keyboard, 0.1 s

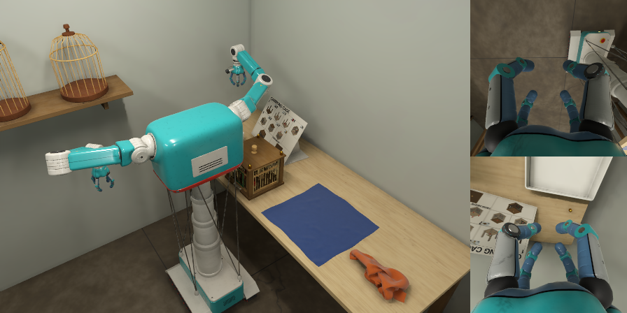R -3 968 2126, -1 100 1, 5 -1 100, 34, tips 0 -24 123, 23 0 123, 0 24 123, -24 0 123. L -704 1191 1405, -1 100 -1, 21 1 98, 60, tips 0 37 123, 36 0 123, 0 -36 123, -37 0 123. Base. Camera 1353, -1 59 81, 100 2 0

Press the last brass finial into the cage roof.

B 25 0 0.0
